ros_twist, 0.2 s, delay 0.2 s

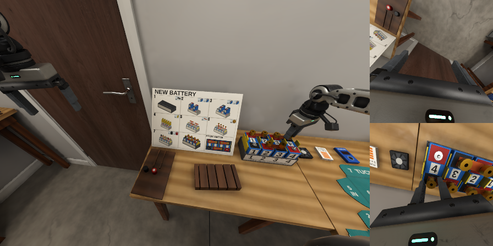R 411 -553 121, 0 0 -100, -17 99 0, 31. L 490 320 322, 0 0 -100, 0 100 0, 110. Base. Camera 122 -14 539, 73 -13 -67, -17 -98 0

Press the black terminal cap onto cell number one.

right_twist: {linear: {x: 0.001, y: 0.151, z: 0.093}, angular: {x: 0.00, y: -0.01, z: 0.38}}
right_gripper: {position: 0.031}
left_twist: {linear: {x: 0.000, y: 0.000, z: 0.000}, angular: {x: 0.00, y: 0.00, z: 0.00}}
left_gripper: {position: 0.110}
cmd_vel: {linear: {x: 0.000, y: 0.000}, angular: {z: 0.00}}
